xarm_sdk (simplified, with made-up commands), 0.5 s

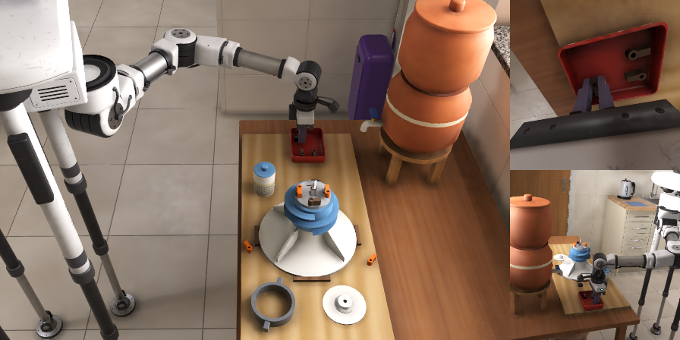R 799 100 40, -1 0 -100, -29 -96 0, 12. Camera 326 -967 1078, 20 67 -72, 96 -29 1
arm.set_servo_cartesian([798.7, 100.2, 39.8, 179.9, 0.4, -16.8])
arm.set_gripper_position(93)

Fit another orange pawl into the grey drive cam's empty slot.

arm.set_servo_cartesian([798.7, 100.2, 42.8, 179.9, 0.4, -16.8])
arm.set_gripper_position(208)
